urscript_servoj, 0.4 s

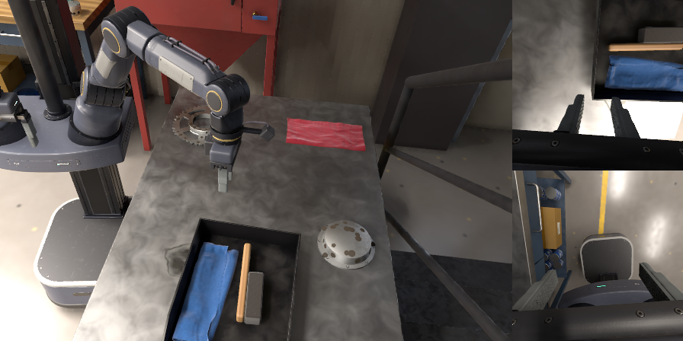R joints -42 31 8 82 -17 84 54, 373 58 245, 0 0 -100, 0 -100 0, 110. L joints 15 31 -38 53 10 84 31, 468 564 206, 10 -3 -99, 97 -22 10, 35. Torso joints 519. Camera 1137 570 903, -71 7 -70, 5 100 4
servoj([-0.7357, 0.5330, 0.1375, 1.4307, -0.2962, 1.4610, 0.9373]) # right
rq_move(0) # right
servoj([0.2591, 0.5388, -0.6699, 0.9262, 0.1771, 1.4623, 0.5368]) # left
rq_move(173) # left
set_torso([0.519])

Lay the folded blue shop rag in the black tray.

halt
